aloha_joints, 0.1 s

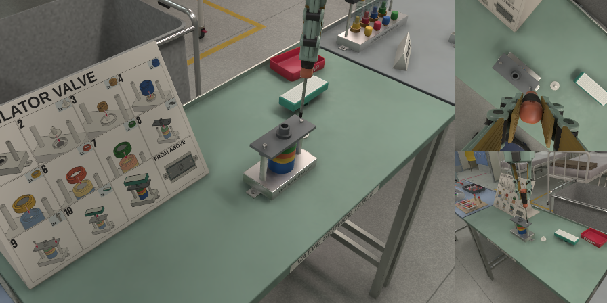R joints -25 40 76 0 64 -6, 840 377 295, 0 0 -100, 52 -85 0, 31. Torso joints 156. Camera 379 1066 736, 53 -54 -66, -71 -70 0
[-0.437, 0.693, 1.325, -0.004, 1.123, -0.112, 0.17, 0.156]

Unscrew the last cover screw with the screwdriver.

[-0.437, 0.693, 1.324, -0.003, 1.125, 0.263, 0.00, 0.156]
